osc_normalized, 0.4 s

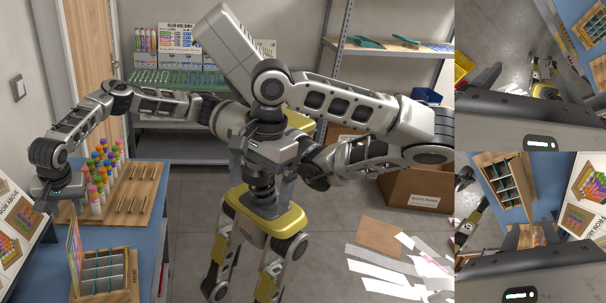R 539 -188 276, -11 -23 -97, 87 -48 1, 44. L 320 246 493, 0 0 -100, 0 -100 0, 110. Base. Camera 719 569 865, -61 -62 -50, -74 67 6

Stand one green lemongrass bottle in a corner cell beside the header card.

[-0.281, -0.377, -0.030, 0.072, -0.197, -0.308, 0.20, 0.000, 0.000, 0.000, 0.000, 0.000, 0.000, -1.00, 0.000, 0.000, 0.000]
